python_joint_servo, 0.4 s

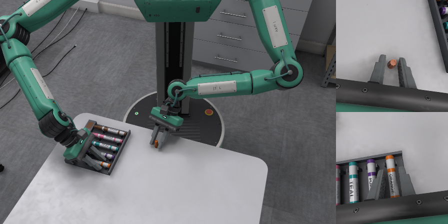R joints 43 58 -70 92 -79 43 -58, 577 -279 24, 21 61 -77, 95 -32 0, 25. L joints 51 19 -96 105 13 -64 68, 495 -84 20, 53 -37 -76, -56 -83 1, 23. Torso joints 656. Base. Camera 1247 -63 1026, -67 2 -74, 2 100 0
right.servo_j([0.755, 1.015, -1.214, 1.599, -1.384, 0.748, -1.020])
right.gripper.move(0.025)
left.servo_j([0.898, 0.327, -1.670, 1.836, 0.222, -1.112, 1.181])
left.gripper.move(0.023)
torso.move(0.656)
base.move(0.000, 0.000, 0.000)

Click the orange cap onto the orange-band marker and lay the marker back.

right.servo_j([0.757, 1.016, -1.213, 1.601, -1.383, 0.751, -1.018])
right.gripper.move(0.000)
left.servo_j([0.900, 0.329, -1.669, 1.843, 0.223, -1.115, 1.177])
left.gripper.move(0.000)
